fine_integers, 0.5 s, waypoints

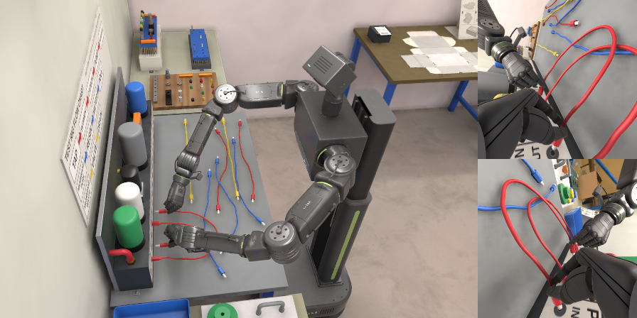R 629 56 68, 57 1 -82, -4 100 -1, 0, tips 12 32 105, 14 46 106, 5 38 53, -9 36 47, -18 35 43. L 627 205 67, 52 -1 -85, 3 100 1, 0, tips 12 -32 105, 13 -47 106, 5 -38 52, -8 -36 47, -18 -35 43. Base. Camera 549 1044 1279, -13 -71 -69, -99 14 4
62937,5588,6783,-504,25379,-20,0,1225,3204,10487,1397,4627,10636,516,3760,5311,-853,3638,4714,-1837,3544,4307,62690,20530,6727,473,25953,55,0,1218,-3197,10506,1345,-4674,10640,543,-3764,5237,-814,-3574,4679,-1847,-3548,4264,0,0,0

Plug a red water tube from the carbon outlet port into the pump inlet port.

63540,5580,6584,-566,25380,-14,0,1335,4429,10088,1537,3253,10146,516,3760,5211,-861,3659,4696,-1837,3544,4207,63247,20587,6586,513,25926,89,0,1368,-4441,10057,1597,-3120,10089,543,-3716,5274,-822,-3543,4703,-1809,-3506,4268,-1,0,0
